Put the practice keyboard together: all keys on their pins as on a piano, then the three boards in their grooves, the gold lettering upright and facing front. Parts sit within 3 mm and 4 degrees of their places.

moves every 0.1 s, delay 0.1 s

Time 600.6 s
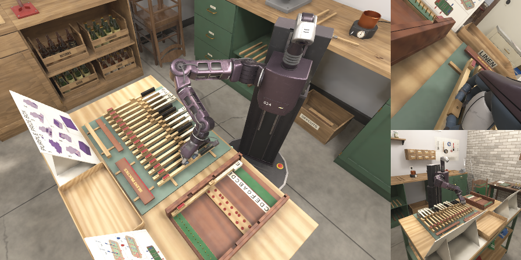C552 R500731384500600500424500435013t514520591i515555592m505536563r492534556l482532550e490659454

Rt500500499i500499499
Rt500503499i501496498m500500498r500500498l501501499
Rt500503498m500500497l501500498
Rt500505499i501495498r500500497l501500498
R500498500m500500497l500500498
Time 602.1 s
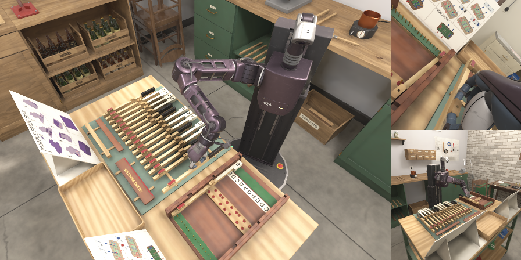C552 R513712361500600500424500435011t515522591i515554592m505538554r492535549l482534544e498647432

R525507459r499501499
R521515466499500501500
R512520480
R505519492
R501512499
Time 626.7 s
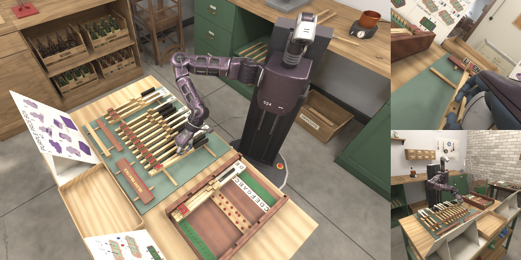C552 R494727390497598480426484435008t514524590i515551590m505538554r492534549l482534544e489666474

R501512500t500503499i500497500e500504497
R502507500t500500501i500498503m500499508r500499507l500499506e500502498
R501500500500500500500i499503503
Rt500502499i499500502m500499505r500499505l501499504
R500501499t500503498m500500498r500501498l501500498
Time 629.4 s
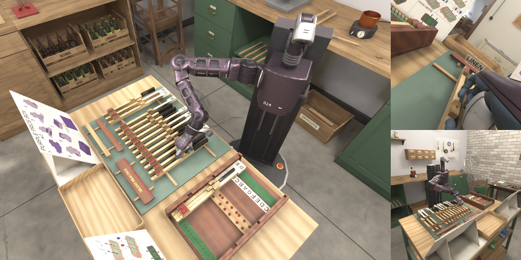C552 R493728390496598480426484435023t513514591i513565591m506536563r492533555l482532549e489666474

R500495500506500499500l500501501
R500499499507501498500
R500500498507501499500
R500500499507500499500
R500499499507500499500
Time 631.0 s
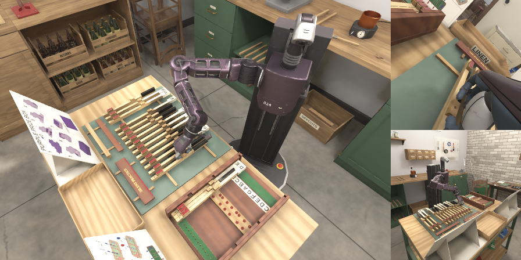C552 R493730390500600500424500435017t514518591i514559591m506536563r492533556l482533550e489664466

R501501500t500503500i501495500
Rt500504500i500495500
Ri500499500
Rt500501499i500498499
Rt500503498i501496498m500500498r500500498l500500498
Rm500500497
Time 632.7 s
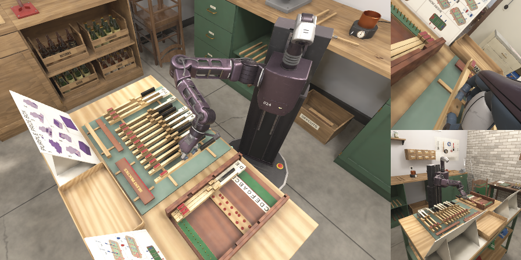C552 R503713374500600501424501435011t514522591i515554592m506537555r491534549l482534544e492652446

R533499453e524486443
R533500454e528487448
R532500454e530492452
R530505457498500500500e529504456
R526512463e525510464
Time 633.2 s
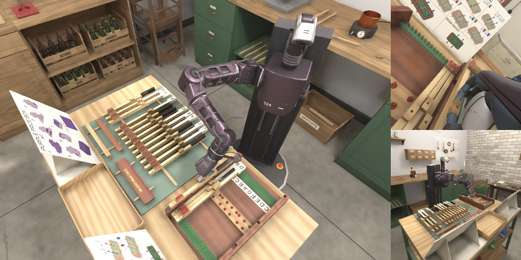C552 R520714349499600501424500435011t514522591i515554592m506537555r491535548l482534544e507648418

R517517477
R508519491
R502512499
R501504501
hold
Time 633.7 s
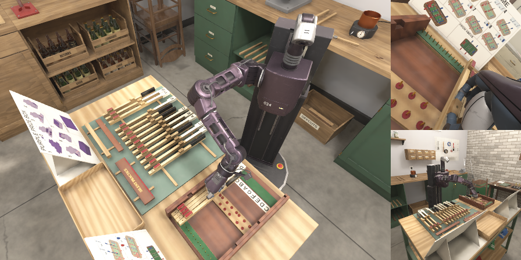C552 R526721340500600499424499435011t514522591i515554592m506537555r491535548l482534544e512652411

hold
R499498503
R498498505501499500500
R498499505
R499500503501500500500
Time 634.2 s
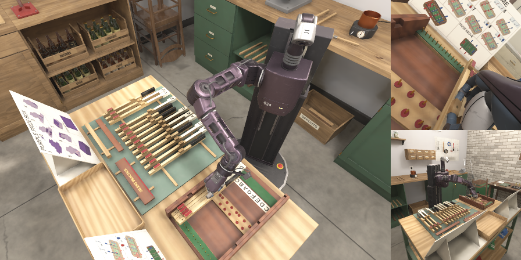C552 R525721342500600500424500435011t514522591i515554592m506537555r491535548l482534544e511652412

R500502502501500499500
R500505501501500499500
R500508500
R501510500
R502510501499500501500
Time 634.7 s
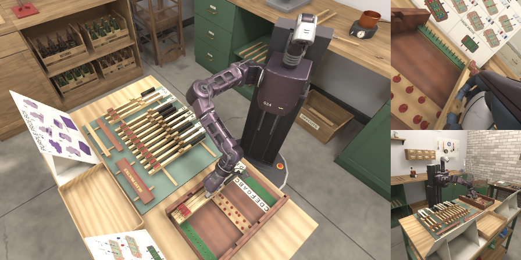C552 R525724342501600502424502435011t514522591i515554592m506537555r491535548l482534544e510654412

R502510501498500502500
hold
R502501500
hold
hold
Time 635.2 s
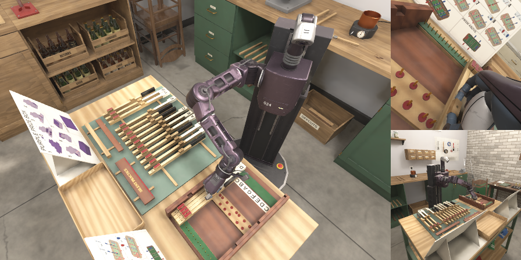C552 R525727342499600500424499435011t514522591i515554592m506537555r491535548l482534544e511656411

Rt499502499i500496499
Rt500501500i500498500
Rt500499500i500501500
Rt500496500i500503499
Rt500494500i500505499
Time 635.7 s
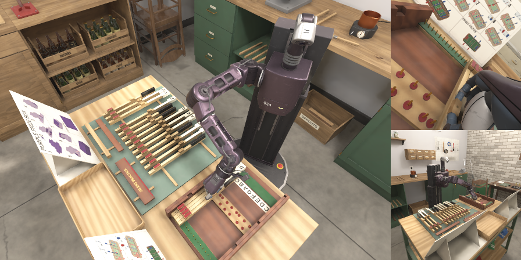C552 R525727342499600500424499435013t514521591i514556592m506537555r491535548l482534544e511656411

Rt499491500i499510500m500499503r500500502l500500501
Rt499495500i499507500m500500505r500500503
Rm500500505r500499503l500499504
Rt500501500m500500504r500500502
Rm500500503r500500502
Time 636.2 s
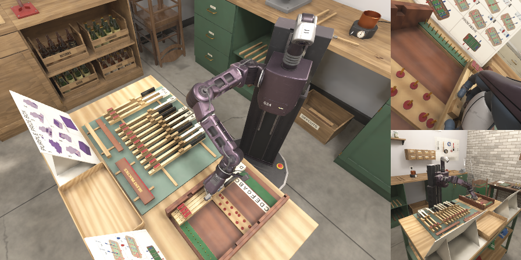C552 R525727342499600500424499435025t513513591i513565591m506537560r492534551l482533547e511656411

R501498501
R501491501r500500502l500500501
R500483502l500500501
R495477511r500500502e493484512
R489477522l501500501e486482522
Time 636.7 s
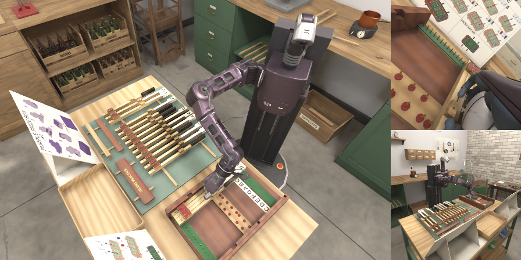C552 R524721344499600500424499435024t514514591i513565591m506537562r492535554l482533549e509652414

R481485533e479487532
R477495542i500499500r500499501e475494539
R475500545e475499543
R475500545e477501546
R475501545e479504549
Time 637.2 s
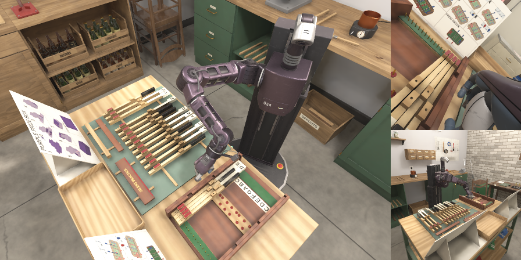C552 R512718365499600499424499435023t513514591i513564591m506537562r492534556l482533550e497649435

R475501546501501500500e482506551
R475501546e485507555
R475501546
R476501545
R476500544e498526561
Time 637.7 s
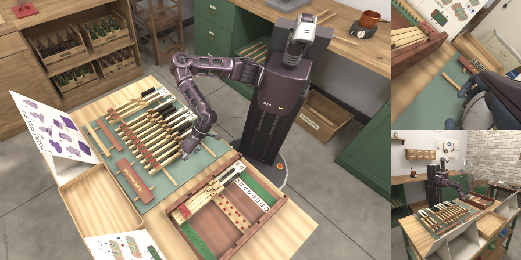C552 R498719390499600500424499435023t513514591i513564591m506537562r492534556l482533550e489654465

R475500544e503532564
R475502544e510531561
R477508541
R481513534
R488517522
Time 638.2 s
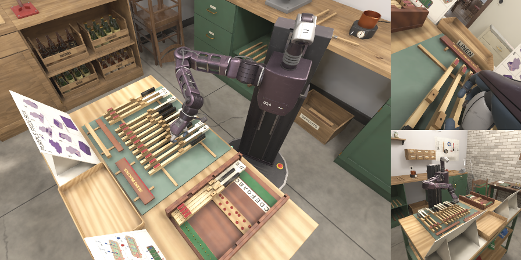C552 R486721410499600500424499435023t513514591i513564591m506537562r492534556l482533550e495669494

R495517509
R499511502
hold
hold
hold
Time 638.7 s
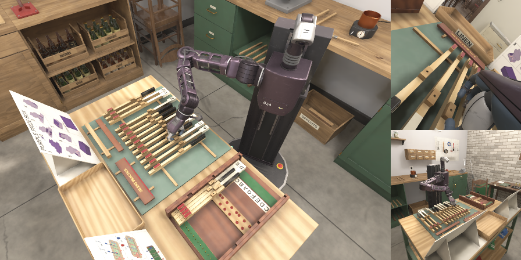C552 R483726414499600500424499435023t513514591i513564591m506537562r492534556l482533550e496671497

R501500499
R501501499t500504499i500495500
R501505500500501499500
R501509500t500504500i500495500
R501509499i501495500
R501507499t501502500i501495500
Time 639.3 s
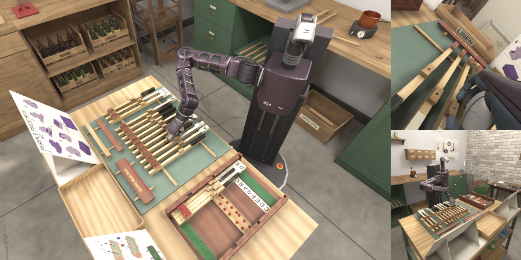C552 R484730414500600500423500436015t514519591i514557591m506537562r492534556l482533550e495671496

Rt501503500i501495500
R501501500t500503500i500495500
Rt500501500i500499500
Rt500502499i500497499m500500499r500500499
Rt500503499i501496498m500500497r500500497l500500498
Rt500503499
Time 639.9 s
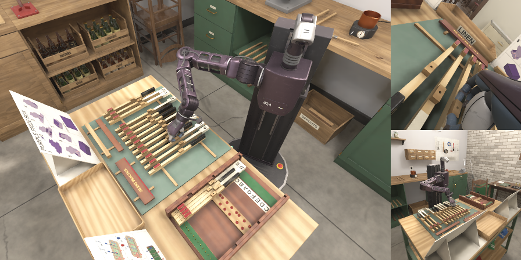C552 R484730414500600500423500436012t514521591i515554592m506537561r492534555l482533549e495671495

Rt500504499i501494498m500500497
Rm500500497r500500498l500500498
Rr500500498
hold
R500496499m500500498r500500498l501501498
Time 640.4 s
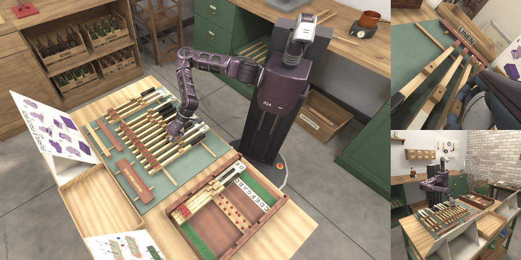C552 R484730414500600500423500436011t514522591i515554592m506537557r492533551l482533546e495671496

R500487499
R501476499
R503466498m500500499r500501499l500501499
R508466490
R516472477
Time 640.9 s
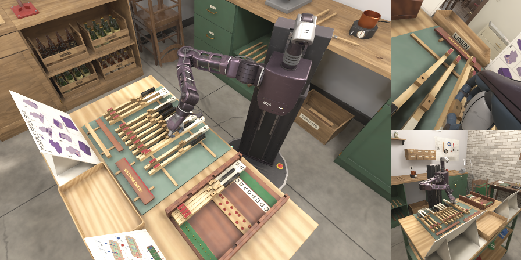C552 R486716412500600500423500436011t514522591i515554592m506537555r492534549l482535544e495670496

R524482466
R529491458r500501499
R531498456
R532500456
R532500457e500479441
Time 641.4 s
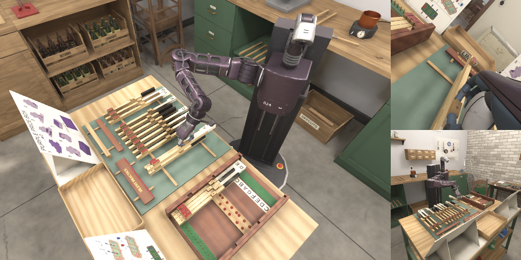C552 R501713389500600500423500436011t514522591i515554592m506537554r492535549l482535544e489658468

R532499456e507474439
R531499456e514473440
R532499456499500501500e520474441
R532498457e523483445
R532498457e527485448
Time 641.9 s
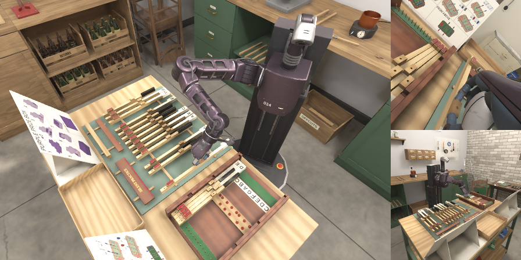C552 R518713366499600500423500436011t514522591i515554592m506537554r492535549l482535544e497645436

R531499457e531487451
R531499457e532493455
R530503460
R527510465
R519516474
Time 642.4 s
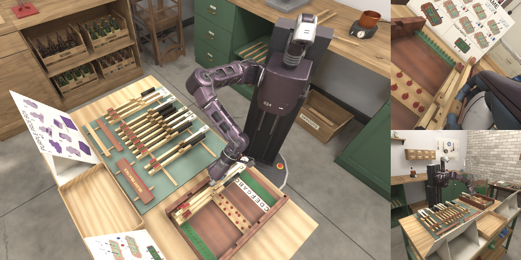C552 R531715346500600500423500436011t514522591i515554592m506537554r492535549l482535544e513644412

R510519487
R504515496
hold
hold
hold
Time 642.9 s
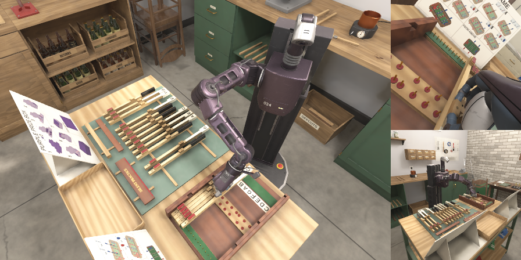C552 R534721342500600500423499436011t514522591i515554592m506537554r492535549l482535544e516649408

R499500502499499501500
R497500503
R497500503
R498500503501500500500
R500503502502500499500
R501505501
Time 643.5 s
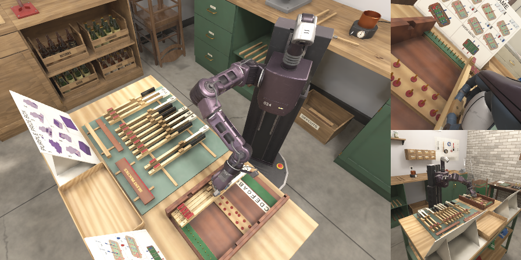C552 R532722344500600500424500435011t514522591i515554592m506537554r492535549l482535544e514649409

R501508500
R501509500e502504497
R502510501499500501500e502504497
R502509501498500502500e502504497
hold
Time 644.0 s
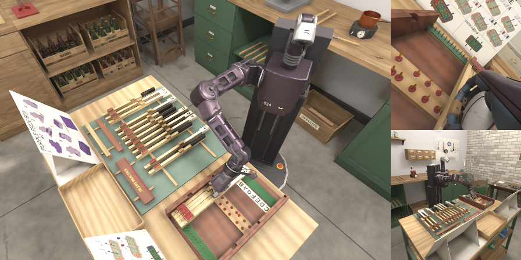C552 R532727343499600499424498436011t514522591i515554592m506537554r492535549l482535544e515652408

R502502501
hold
hold
R501499500
hold
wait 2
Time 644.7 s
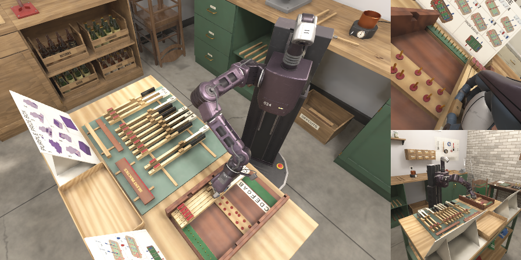C552 R532727343498600499424498436011t514522591i515554592m506537554r492535549l482535544e515652408

R501500500t500502499i501496499
R501501501t500501500i500499500
Rt500498500i500502500
Rt499495501i499504500
R501501500t499492501i499509499m500500501r500500501l500500501
Rt499493499i499509499m500499504r500499504
Ri500505499m500500505l501498503
Rm500500505
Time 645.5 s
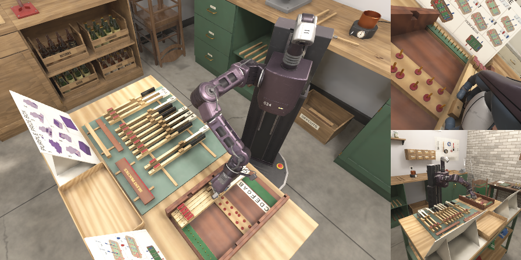C552 R532728344498600499424498436024t513514591i513564592m506536557r492534551l482535545e515652408

Rt500501500m500500504r500500502l500500503
Rt500501500l500500502
R502496501r500500502
R501487501l500500501
R498479504l500500501
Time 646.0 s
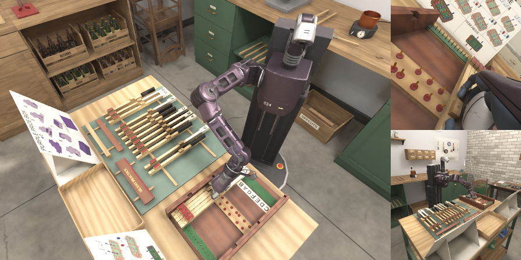C552 R532726344498600499424498435024t513514590i514564591m506536562r492534554l482533549e515651408

R490476514r500500501
R482479526
R474488536l500499501e475487535
R469496542e473492541
R468500544e472498545
